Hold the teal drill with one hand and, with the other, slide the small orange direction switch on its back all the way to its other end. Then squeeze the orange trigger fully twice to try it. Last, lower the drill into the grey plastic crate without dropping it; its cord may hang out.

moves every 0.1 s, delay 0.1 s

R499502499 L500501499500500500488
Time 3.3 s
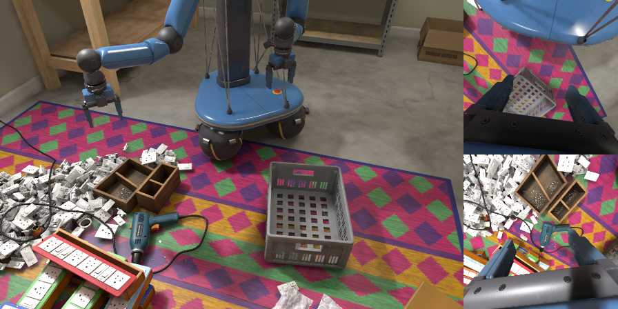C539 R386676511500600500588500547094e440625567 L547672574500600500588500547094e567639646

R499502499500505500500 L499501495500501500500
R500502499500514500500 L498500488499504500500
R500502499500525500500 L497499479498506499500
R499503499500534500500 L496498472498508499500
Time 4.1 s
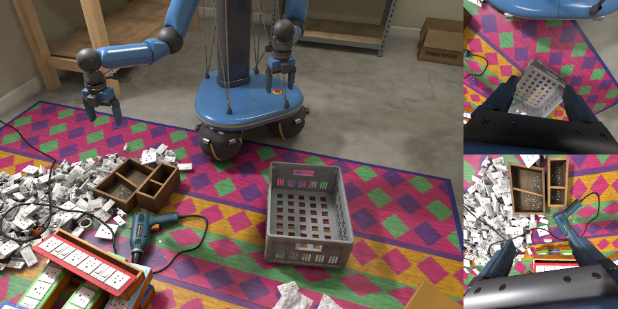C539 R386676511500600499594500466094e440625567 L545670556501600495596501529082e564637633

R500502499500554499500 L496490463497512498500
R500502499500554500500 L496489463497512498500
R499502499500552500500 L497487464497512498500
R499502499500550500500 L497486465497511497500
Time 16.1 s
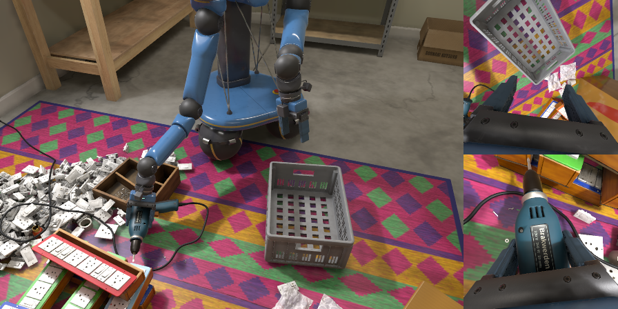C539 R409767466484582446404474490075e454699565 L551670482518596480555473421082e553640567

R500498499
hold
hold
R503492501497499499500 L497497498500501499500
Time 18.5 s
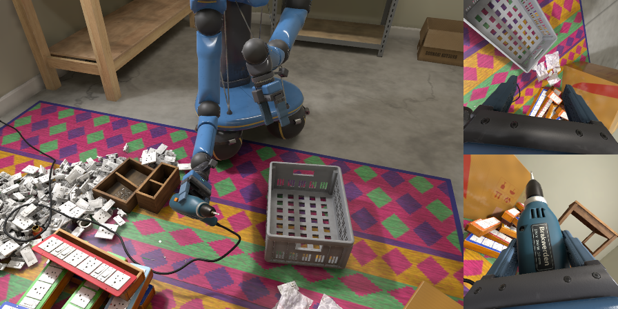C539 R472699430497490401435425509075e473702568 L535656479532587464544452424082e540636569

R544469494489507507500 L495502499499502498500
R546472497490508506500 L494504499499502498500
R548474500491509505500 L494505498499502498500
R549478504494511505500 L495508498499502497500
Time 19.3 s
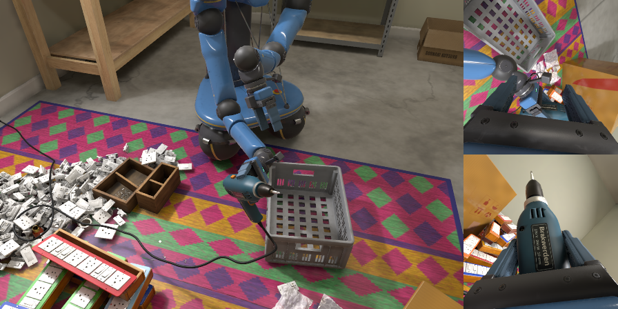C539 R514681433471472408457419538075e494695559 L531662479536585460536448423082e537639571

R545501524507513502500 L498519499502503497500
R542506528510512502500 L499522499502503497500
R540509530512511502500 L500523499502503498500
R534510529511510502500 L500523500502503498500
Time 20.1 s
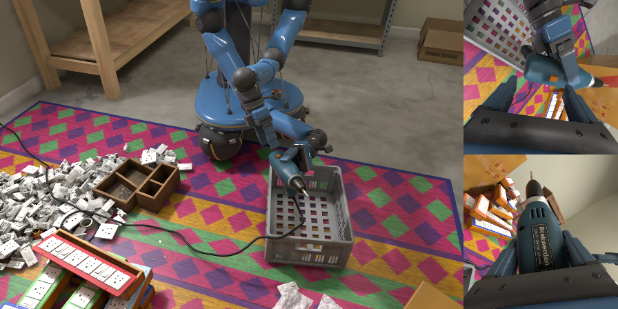C539 R543687457443495418473407524075e518685560 L532678479538584462527451417082e537646573

R502500501
R500499499
hold
hold
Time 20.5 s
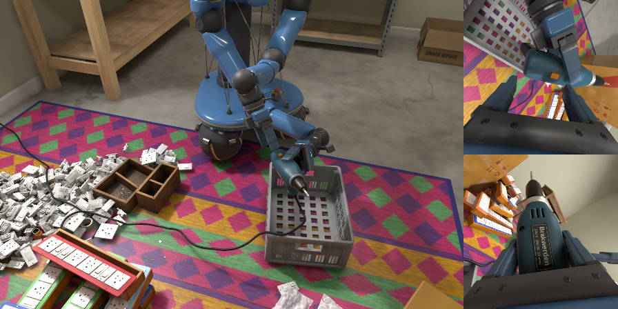C539 R544688458442496418473406523075e520684560 L532679479538584462526451417082e537647573

hold
L499500499
R501498500
L499500500
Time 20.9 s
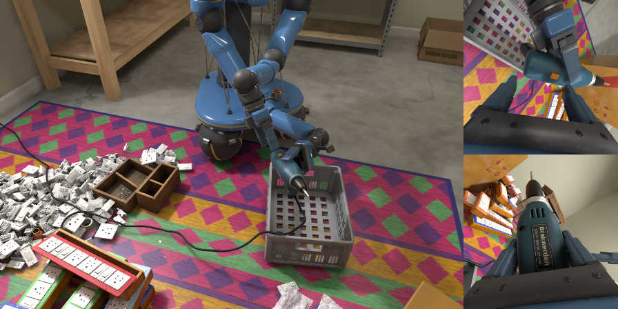C539 R544688458442496418474406523075e520684560 L532679480538584462526451417082e537647573

hold
hold
hold
hold
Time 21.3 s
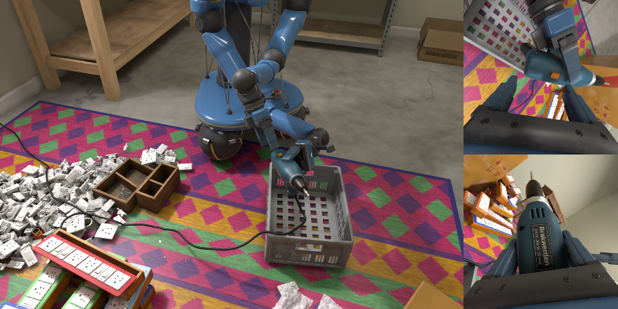C539 R544687458442496418474406523075e520684560 L532679480538584462526451417082e537648574

hold
hold
hold
L502502497502503500500
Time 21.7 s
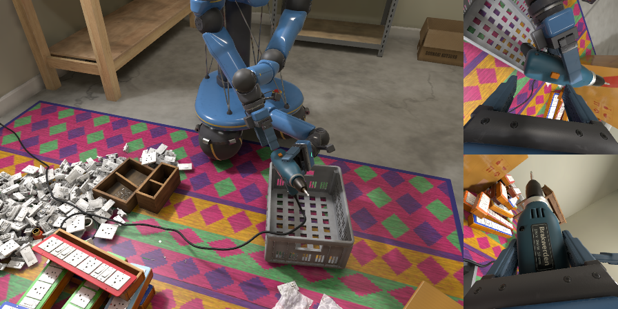C539 R544687458442496418474406523075e520684560 L532679480538584462526451417082e537648574

L505505496503506499500
L508509495503508498500
L509513494503509498500
L508513495503506499500
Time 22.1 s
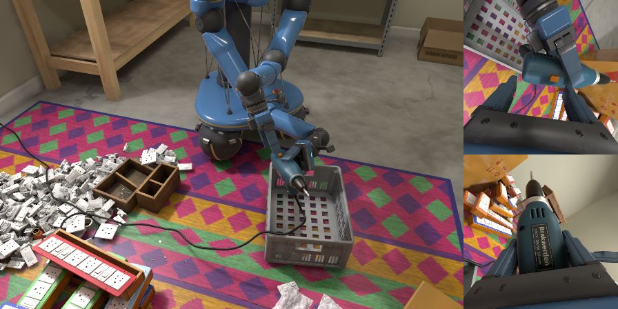C539 R544687458442496418474406523075e520684560 L534682479536585462517454413082e539648573

L506512496501503500500
L504509497500501500500
L502507498500500500467
hold
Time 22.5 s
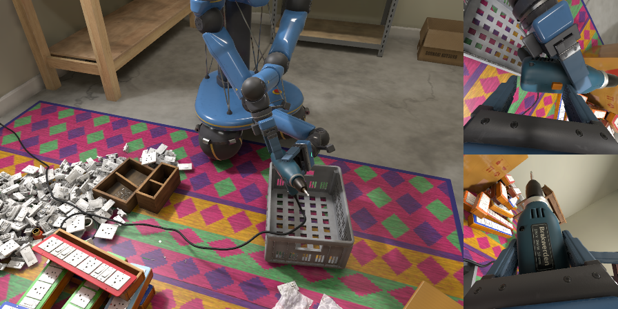C539 R544687458442496418474406523075e520684560 L537686477535586462513456411082e542651573

L499502499499501499500
L499502500497501499500
L499502502496501499500
L499501502496501498500
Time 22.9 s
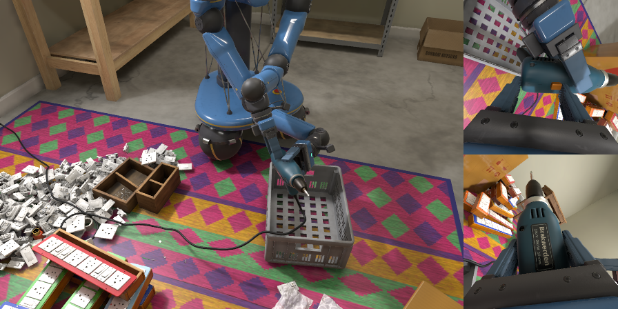C539 R545688458443497418473406522076e520684560 L537687478535584460512453412062e541653574

R499498501500501501500 L501501500497501499500
hold
hold
L500501498
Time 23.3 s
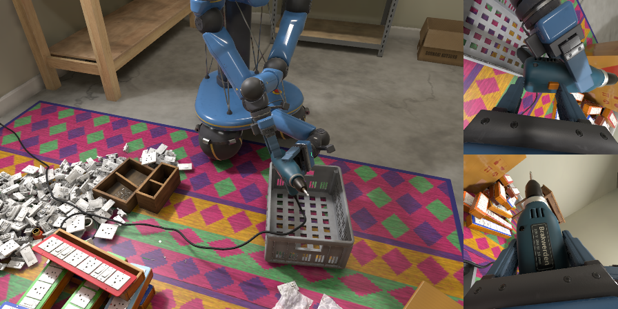C539 R544687458442495419474407524075e520684560 L537687479535583457510451413057e541658576

hold
hold
L500501498498500499521
hold
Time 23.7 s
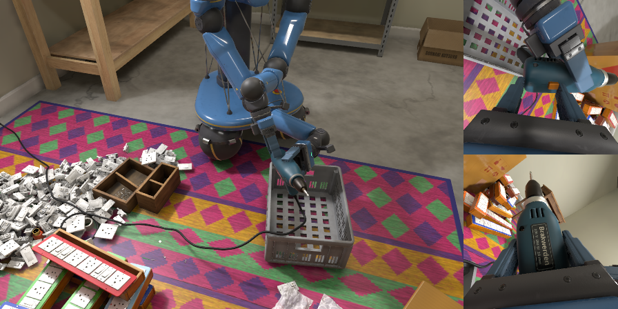C539 R544687458442495419474407524075e520684560 L537687479535583457510451413057e541658576

hold
hold
hold
hold
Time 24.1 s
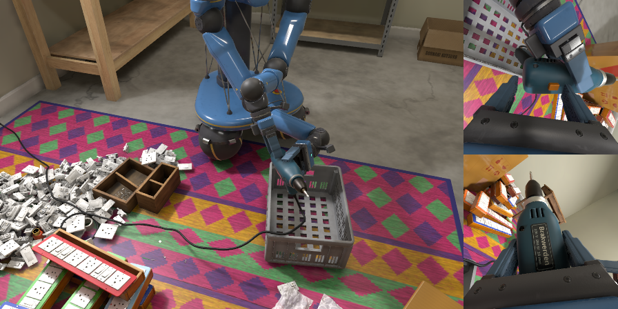C539 R544687458442496419474406523075e520684560 L537687479536582456510450414078e541658577

R501503500500499499500 L497499503501501500511
R501511500502498497500 L493498508502502500500
R502521501504496495500 L491501513504503502500
R504531501505493493500 L494508517508504504500
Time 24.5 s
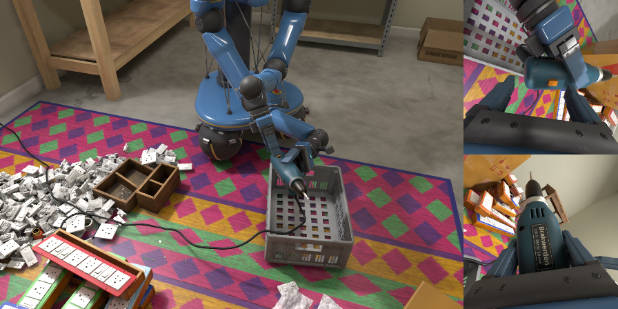C539 R545693458445501417470407519075e519686561 L534687482534584458508453412089e541660578

R506539503506492491500 L504511514510504507500
R506543505508493488500 L516509508510503511500
R505541508508494486500 L528503501509502514500
R504535511508496485500 L537496495507501515500
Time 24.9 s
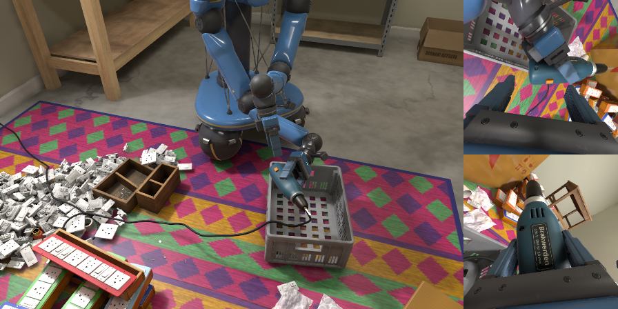C539 R547709460454517413455411506075e516689564 L539690487521592467509465407089e545663578

R504529512508499485500 L542492492506500515500
R504522513507501485500 L545490492505500515500
R504518514507502484500 L546492493503500515500
R505516514507502484500 L546494496503500515500
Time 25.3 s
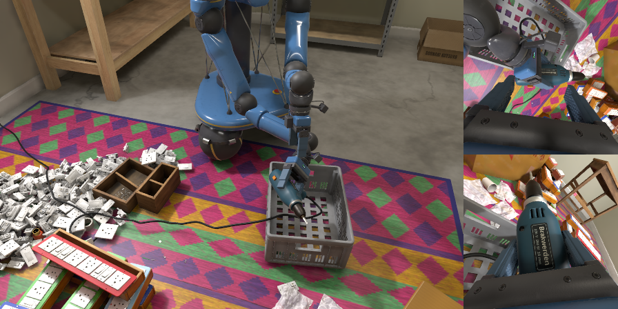C539 R548721465461537415436423496075e512693568 L558686484498597475515475404089e561659573

R507513515507502485500 L544498500503500515500
R508510516508503485500 L543503503503500515500
R508508517508504484500 L538511508504501516500
R510505517508503484500 L532519513505502516500
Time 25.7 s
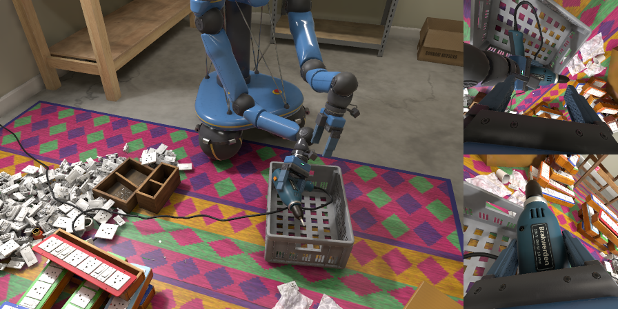C539 R550728472468555423420440491075e510696571 L577686485476595479520484403089e578657572

R511503518508503486500 L524527517505503516500
R511501518508503487500 L516534521505503516500
R511500517508502488500 L508539524506503515500
R511498515508501488500 L501542527507504514500
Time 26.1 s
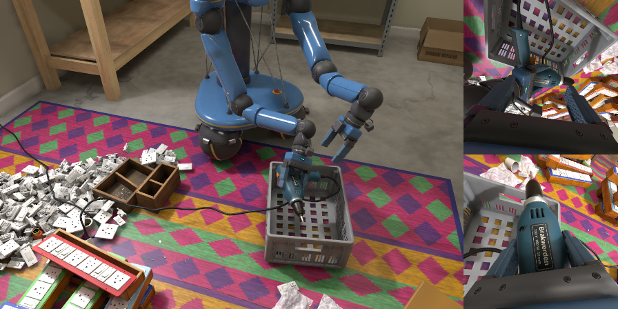C539 R555730480477569432410458488074e508697573 L586699494452587487518496402089e591660576

R509497512506501490490 L495540526507504513500
R507497510504501493490 L492535523506503511500
R506497507503501495490 L492528518504502508500
R505500504502501495500 L493520513503501505500
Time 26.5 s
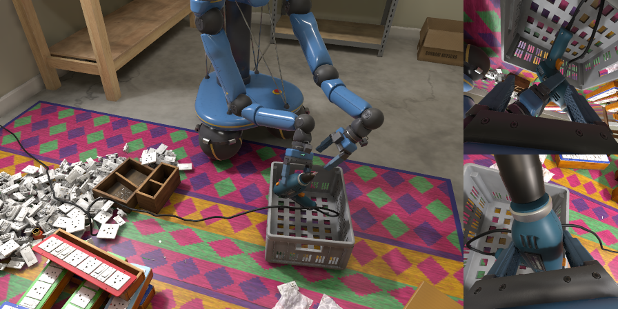C539 R558730486484578439406470486074e507698573 L584715505436577498513508401089e594666580

R503496502 L496513508502501503500
R502495501 L498506503
hold
hold
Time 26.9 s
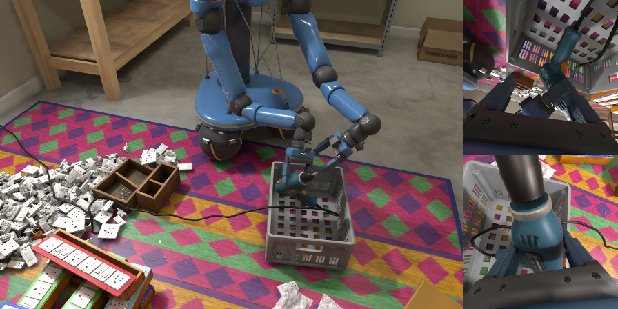C539 R558729487485579441405472486074e508698573 L582719508433574500511510401089e594669582

hold
hold
hold
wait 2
R502494499 L499507498497499500500
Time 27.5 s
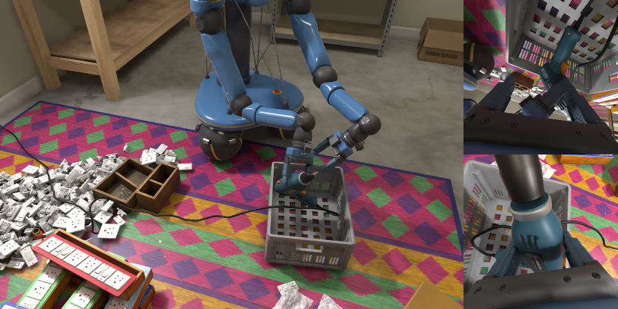C539 R558730487485579441405472486074e508698573 L582719508433574500511510401089e594669582

R502490499499499497500 L498514496493497501500
R502486499500498497500 L497520494490496502500
R501484499500498498500 L497521493487495503500
R502482498500498498500 L496520493485494503500
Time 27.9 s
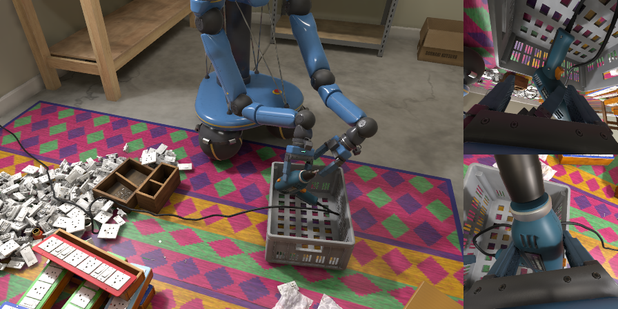C539 R559726487486580441405472484074e508697573 L581725506432572488516499401089e594674586

R502481497501497498500 L495518493483493503500
R502480495502496499500 L495514492483493503500
R502481495502496499500 L495509493483493503500
R503482494502496499500 L494504493483493503500
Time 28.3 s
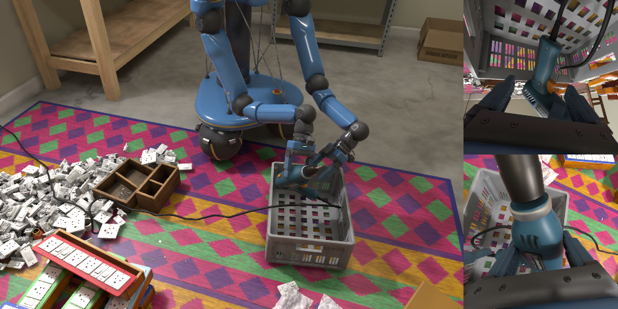C539 R559719486488582443406472479074e509696571 L579732503432564464526475407089e591686596

R503483493503496499500 L494501494483493502500
R503483492503496500500 L494496494483493502500
R503483492504496500500 L494492495483494503500
R503484492504495501500 L495487496483494503500
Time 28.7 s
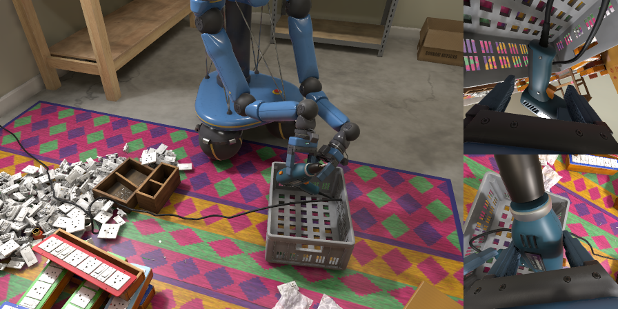C539 R560713483490584447408472472074e512693566 L577731500435549442536453419089e587694607

R503484490504495501500 L496484497483493503500
R503486490504495501500 L496483498484494503500
R503487491504495501500 L496483499487495502500
R503490494503496501500 L497486499490496502500
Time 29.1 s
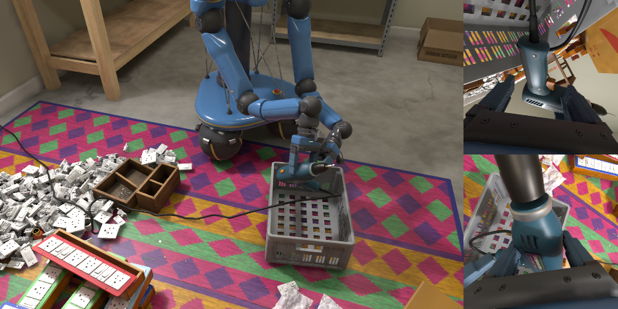C539 R561708479491588453412471462074e515688560 L575724499439531427545437436089e583700616

R502492495502498500500 L498490500493497502500
R501495498 L499495500
hold
hold
